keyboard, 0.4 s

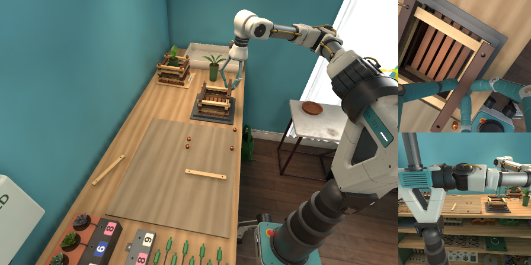R 171 579 892, -8 99 -6, 98 7 -18, 17, tips 0 -17 199, 11 9 198, -11 9 198. Base. Camera 721, 2 71 70, 100 -3 0

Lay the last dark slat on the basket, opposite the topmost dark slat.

> f6 x15
